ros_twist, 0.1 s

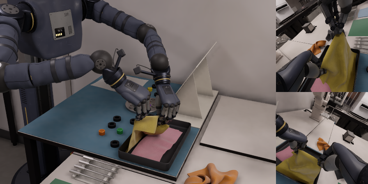R 646 -168 180, -2 26 -97, 98 20 4, 0, tips 15 38 125, 21 48 125, 3 47 125, -13 47 122, -27 49 109. L 656 -51 95, -8 -15 -99, -88 48 -1, 0, tips 15 -38 126, 22 -50 126, 4 -50 126, -13 -47 122, -28 -49 109. Base. Camera 1140 -940 670, -50 76 -41, 83 56 2

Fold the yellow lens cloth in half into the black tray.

right_twist: {linear: {x: -0.006, y: -0.004, z: 0.004}, angular: {x: 0.00, y: 0.00, z: 0.00}}
right_gripper: {position: 0.001}
right_thumb: {thumb_x: 0.000, thumb_y: 0.000, thumb_z: 0.000}
right_index: {index_x: 0.000, index_y: 0.000, index_z: 0.000}
right_middle: {middle_x: 0.000, middle_y: 0.000, middle_z: 0.000}
right_ring: {ring_x: 0.000, ring_y: 0.000, ring_z: 0.000}
right_little: {little_x: 0.000, little_y: 0.000, little_z: 0.000}
left_twist: {linear: {x: -0.031, y: 0.044, z: 0.077}, angular: {x: 0.07, y: -0.02, z: 0.34}}
left_gripper: {position: 0.000}
left_thumb: {thumb_x: 0.000, thumb_y: 0.000, thumb_z: 0.000}
left_index: {index_x: 0.000, index_y: 0.000, index_z: 0.000}
left_middle: {middle_x: 0.000, middle_y: 0.000, middle_z: 0.000}
left_ring: {ring_x: 0.000, ring_y: 0.000, ring_z: 0.000}
left_little: {little_x: 0.000, little_y: 0.000, little_z: 0.000}
cmd_vel: {linear: {x: 0.000, y: 0.000}, angular: {z: 0.00}}
